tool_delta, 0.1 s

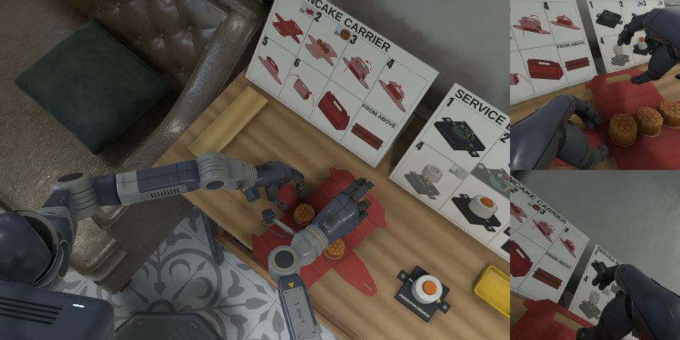R 231 1183 409, 54 66 52, 51 -75 41, 72, tips 15 5 124, 23 92 125, 6 92 125, -10 40 66, -21 39 59. L 99 1272 437, 43 83 -36, -75 11 -65, 32, tips 15 -23 125, 24 -70 125, 7 -71 125, -10 -40 66, -22 -40 60. Base. Camera 1291, 1 93 37, 100 -1 0

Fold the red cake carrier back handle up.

R509502505515507502477t500514500i500489500m500488500r500500500l500500500 L496501507500499500504t493504500i500500500m500500500r500500500l500500500 B500500500
